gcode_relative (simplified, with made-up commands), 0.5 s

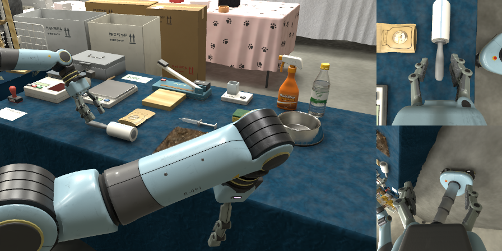R 583 -149 201, -17 45 -88, -13 -89 -43, 104. L 435 585 66, 40 -38 -83, -71 -71 -2, 52. Camera 398 -602 646, 28 83 -48, 95 -32 0

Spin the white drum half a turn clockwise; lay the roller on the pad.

T2 G91 G1 X11.8 Y-12.9 Z-38.1 A-0.2 B0.0 C-0.1 S37.6
